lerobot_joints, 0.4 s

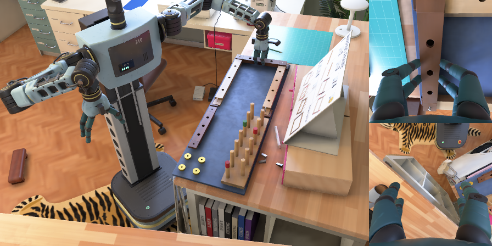R joints 116 69 -88 110 109 -111 -45, 402 -300 1218, 0 0 -100, 0 100 0, 112, tips 19 -66 131, 19 66 131, -19 66 131, -19 -66 131. L joints 89 113 -104 92 -92 75 -82, 248 640 959, -2 4 -100, 48 -87 -4, 30, tips 19 22 130, 19 -24 131, -19 -24 131, -19 22 130. Torso joints 768. Base. Camera 1314 -574 2049, -61 40 -69, 62 78 -9
{"right_j1.pos": 115.8, "right_j2.pos": 68.7, "right_j3.pos": -88.0, "right_j4.pos": 110.3, "right_j5.pos": 108.7, "right_j6.pos": -110.9, "right_j7.pos": -44.8, "right_grip.pos": 100, "right_thumb_x.pos": 18.6, "right_thumb_y.pos": -65.9, "right_thumb_z.pos": 131.1, "right_index_x.pos": 18.6, "right_index_y.pos": 65.8, "right_index_z.pos": 131.2, "right_middle_x.pos": -18.6, "right_middle_y.pos": 65.7, "right_middle_z.pos": 131.2, "right_ring_x.pos": -18.6, "right_ring_y.pos": -65.7, "right_ring_z.pos": 131.2, "left_j1.pos": 88.6, "left_j2.pos": 113.0, "left_j3.pos": -104.1, "left_j4.pos": 91.9, "left_j5.pos": -92.5, "left_j6.pos": 74.8, "left_j7.pos": -81.6, "left_grip.pos": 27, "left_thumb_x.pos": 18.6, "left_thumb_y.pos": 22.2, "left_thumb_z.pos": 129.8, "left_index_x.pos": 18.6, "left_index_y.pos": -23.8, "left_index_z.pos": 130.6, "left_middle_x.pos": -18.6, "left_middle_y.pos": -23.7, "left_middle_z.pos": 130.9, "left_ring_x.pos": -18.6, "left_ring_y.pos": 22.3, "left_ring_z.pos": 130.4, "t1.pos": 767.9, "forward.pos": 0.0, "left.pos": 0.0, "turn_left.pos": 0.0}

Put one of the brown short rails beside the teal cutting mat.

{"right_j1.pos": 115.9, "right_j2.pos": 68.8, "right_j3.pos": -87.9, "right_j4.pos": 110.4, "right_j5.pos": 108.8, "right_j6.pos": -110.9, "right_j7.pos": -44.7, "right_grip.pos": 100, "right_thumb_x.pos": 18.6, "right_thumb_y.pos": -65.8, "right_thumb_z.pos": 131.2, "right_index_x.pos": 18.6, "right_index_y.pos": 65.7, "right_index_z.pos": 131.2, "right_middle_x.pos": -18.6, "right_middle_y.pos": 65.7, "right_middle_z.pos": 131.2, "right_ring_x.pos": -18.6, "right_ring_y.pos": -65.7, "right_ring_z.pos": 131.2, "left_j1.pos": 88.3, "left_j2.pos": 112.5, "left_j3.pos": -104.7, "left_j4.pos": 91.4, "left_j5.pos": -92.3, "left_j6.pos": 74.4, "left_j7.pos": -81.7, "left_grip.pos": 13, "left_thumb_x.pos": 18.6, "left_thumb_y.pos": 6.9, "left_thumb_z.pos": 124.8, "left_index_x.pos": 18.6, "left_index_y.pos": 1.9, "left_index_z.pos": 120.3, "left_middle_x.pos": -18.6, "left_middle_y.pos": 2.4, "left_middle_z.pos": 120.7, "left_ring_x.pos": -18.6, "left_ring_y.pos": -2.1, "left_ring_z.pos": 120.1, "t1.pos": 768.0, "forward.pos": -0.1, "left.pos": 0.0, "turn_left.pos": 0.0}
